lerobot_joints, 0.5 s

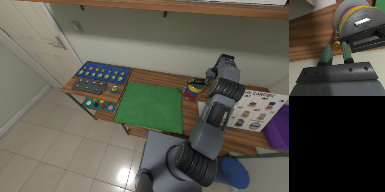R joints 17 60 45 0 74 164, 659 -181 177, 1 -1 -100, 2 100 -1, 30. Torso joints 547. Base. Head 14 55. Camera 10 184 744, 55 14 -82, 25 -97 0
{"j1.pos": 16.7, "j2.pos": 60.0, "j3.pos": 45.0, "j4.pos": -0.3, "j5.pos": 74.4, "j6.pos": 164.4, "grip.pos": 31, "t1.pos": 547.3, "forward.pos": 0.0, "left.pos": 0.0, "turn_left.pos": 0.0, "pan.pos": 14.5, "tilt.pos": 55.5}

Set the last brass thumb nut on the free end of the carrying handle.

{"j1.pos": 16.2, "j2.pos": 47.7, "j3.pos": 60.7, "j4.pos": -1.5, "j5.pos": 69.6, "j6.pos": 154.4, "grip.pos": 31, "t1.pos": 547.2, "forward.pos": 0.0, "left.pos": 0.0, "turn_left.pos": 0.0, "pan.pos": 14.4, "tilt.pos": 55.4}
